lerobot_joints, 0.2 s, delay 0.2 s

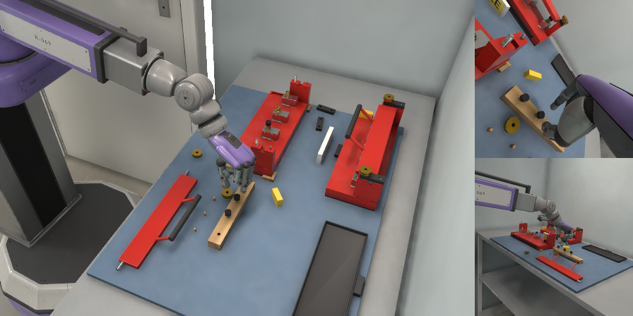R joints 0 81 80 -16 -43 -2, 719 -31 86, 2 -29 -96, 100 8 0, 9, tips 15 27 122, 15 67 123, 6 36 87, -9 31 78, -18 32 70. Torso joints 668. Base. Camera 1029 -627 820, -33 64 -69, 89 46 0
{"j1.pos": -0.4, "j2.pos": 81.2, "j3.pos": 80.0, "j4.pos": -16.0, "j5.pos": -43.3, "j6.pos": -2.2, "grip.pos": 10, "thumb_x.pos": 14.7, "thumb_y.pos": 27.5, "thumb_z.pos": 121.9, "index_x.pos": 15.2, "index_y.pos": 67.4, "index_z.pos": 122.6, "middle_x.pos": 6.4, "middle_y.pos": 36.1, "middle_z.pos": 87.1, "ring_x.pos": -8.5, "ring_y.pos": 31.4, "ring_z.pos": 78.1, "little_x.pos": -18.3, "little_y.pos": 31.9, "little_z.pos": 70.5, "t1.pos": 668.1, "forward.pos": 0.0, "left.pos": 0.0, "turn_left.pos": 0.0}

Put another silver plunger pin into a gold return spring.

{"j1.pos": -0.3, "j2.pos": 79.7, "j3.pos": 84.7, "j4.pos": -16.4, "j5.pos": -41.8, "j6.pos": -1.6, "grip.pos": 10, "thumb_x.pos": 14.6, "thumb_y.pos": 27.2, "thumb_z.pos": 121.9, "index_x.pos": 14.9, "index_y.pos": 67.3, "index_z.pos": 122.5, "middle_x.pos": 6.2, "middle_y.pos": 36.4, "middle_z.pos": 86.4, "ring_x.pos": -8.8, "ring_y.pos": 31.4, "ring_z.pos": 77.5, "little_x.pos": -18.1, "little_y.pos": 32.1, "little_z.pos": 71.1, "t1.pos": 668.0, "forward.pos": 0.0, "left.pos": -0.1, "turn_left.pos": 0.0}
